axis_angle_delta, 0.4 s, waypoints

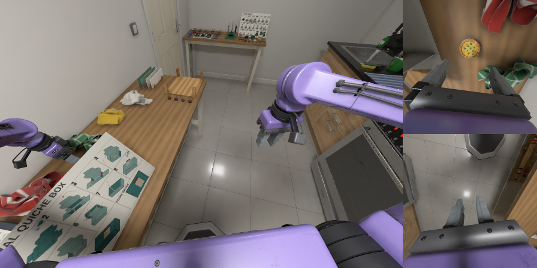R 360 -250 329, 0 0 -100, -1 100 0, 30. L 498 547 143, 10 -10 -99, 59 81 -2, 94. Base. Camera 126 -8 693, 62 -7 -78, -11 -99 0

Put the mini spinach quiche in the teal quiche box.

right position: 0.0 0.0 0.0
left position: -0.1 -0.4 -8.5; rotation: -0.14 -0.35 -0.93 9.8
base: 0.0 0.0 0.0
